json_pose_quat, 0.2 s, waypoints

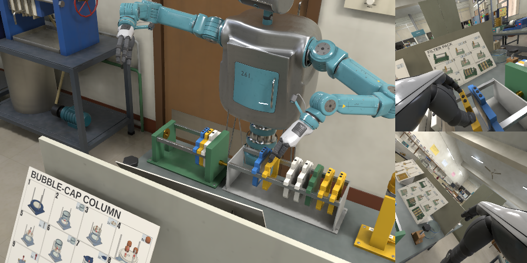R 560 -325 351, 42 23 -88, 77 42 48, 96, tips 15 -12 123, 21 106 124, 4 106 125. L 534 271 167, 8 -41 -91, -100 -4 -7, 35, tips 16 -12 125, 15 -81 125, 6 -44 74. Base. Camera 1632 666 961, -72 -45 -53, -55 84 2
{"right": {"position": [0.560, -0.325, 0.351], "rotation": [0.125, 0.493, 0.834, 0.213], "gripper": 0.096, "thumb": [0.015, -0.012, 0.123], "index": [0.021, 0.106, 0.124], "middle": [0.004, 0.106, 0.125]}, "left": {"position": [0.534, 0.271, 0.167], "rotation": [0.120, 0.699, -0.683, 0.177], "gripper": 0.035, "thumb": [0.016, -0.012, 0.125], "index": [0.015, -0.081, 0.125], "middle": [0.006, -0.044, 0.074]}, "base": [0.000, 0.000, 0.000]}

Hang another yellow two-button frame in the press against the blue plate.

{"right": {"position": [0.560, -0.325, 0.352]}, "left": {"position": [0.534, 0.270, 0.166], "gripper": 0.029, "thumb": [0.015, -0.017, 0.125], "index": [0.016, -0.076, 0.125], "middle": [0.006, -0.043, 0.073]}}
